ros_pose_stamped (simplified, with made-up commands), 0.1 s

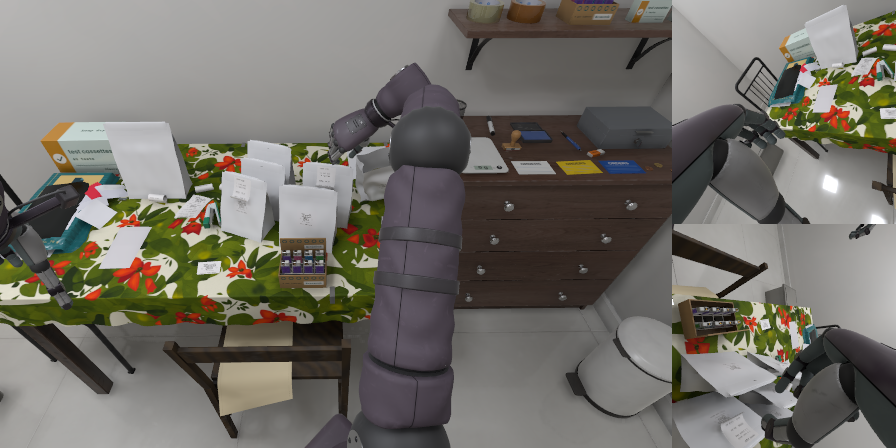R 564 -638 307, 49 -21 -85, 26 96 -8, 16, tips 15 17 140, 15 60 141, 6 35 80, -9 32 70, -22 31 63. L 584 -3 389, 0 0 -100, -100 0 0, 114, tips 15 24 137, 21 -109 141, 4 -109 141, -13 -110 136, -28 -111 118. Camera 30 -61 837, 50 -51 -70, -72 -70 0
right_pose: {position: {x: 0.5639, y: -0.6375, z: 0.3066}, orientation: {x: 0.116, y: 0.953, z: -0.076, w: 0.268}}
right_gripper: {position: 0.0156}
right_thumb: {thumb_x: 0.0150, thumb_y: 0.0168, thumb_z: 0.1399}
right_index: {index_x: 0.0152, index_y: 0.0597, index_z: 0.1412}
right_middle: {middle_x: 0.0062, middle_y: 0.0353, middle_z: 0.0799}
right_ring: {ring_x: -0.0089, ring_y: 0.0323, ring_z: 0.0702}
right_little: {little_x: -0.0223, little_y: 0.0314, little_z: 0.0627}
left_pose: {position: {x: 0.5835, y: -0.0029, z: 0.3895}, orientation: {x: 0.707, y: -0.707, z: -0.002, w: 0.000}}
left_gripper: {position: 0.1142}
left_thumb: {thumb_x: 0.0150, thumb_y: 0.0244, thumb_z: 0.1374}
left_index: {index_x: 0.0211, index_y: -0.1092, index_z: 0.1406}
left_middle: {middle_x: 0.0040, middle_y: -0.1093, middle_z: 0.1405}
left_ring: {ring_x: -0.0125, ring_y: -0.1100, ring_z: 0.1359}
left_little: {little_x: -0.0281, little_y: -0.1111, little_z: 0.1181}

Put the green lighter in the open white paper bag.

right_pose: {position: {x: 0.5486, y: -0.5773, z: 0.2989}, orientation: {x: 0.018, y: 0.967, z: -0.034, w: 0.251}}
right_gripper: {position: 0.0114}
right_thumb: {thumb_x: 0.0149, thumb_y: 0.0200, thumb_z: 0.1399}
right_index: {index_x: 0.0157, index_y: 0.0538, index_z: 0.1392}
right_middle: {middle_x: 0.0061, middle_y: 0.0353, middle_z: 0.0789}
right_ring: {ring_x: -0.0089, ring_y: 0.0323, ring_z: 0.0693}
right_little: {little_x: -0.0223, little_y: 0.0319, little_z: 0.0617}
left_pose: {position: {x: 0.5835, y: -0.0029, z: 0.3895}, orientation: {x: 0.708, y: -0.707, z: -0.001, w: 0.000}}
